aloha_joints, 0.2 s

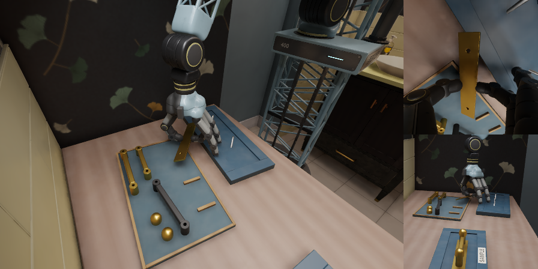R joints 15 50 13 101 -12 31 -121, 725 -35 35, -1 7 -100, -58 81 7, 25, tips 0 -29 160, 30 97 176, 0 19 156, -30 95 176. Torso joints 599. Base. Camera 1058 355 461, -56 -55 -61, -73 68 5
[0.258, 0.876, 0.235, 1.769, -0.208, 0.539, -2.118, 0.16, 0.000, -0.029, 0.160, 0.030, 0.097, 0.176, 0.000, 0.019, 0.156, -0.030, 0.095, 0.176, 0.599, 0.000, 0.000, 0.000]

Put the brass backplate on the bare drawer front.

[0.247, 0.878, 0.232, 1.757, -0.196, 0.554, -2.094, 0.07, 0.000, -0.012, 0.148, 0.030, 0.096, 0.176, 0.000, 0.006, 0.154, -0.030, 0.094, 0.177, 0.599, 0.000, 0.000, 0.000]
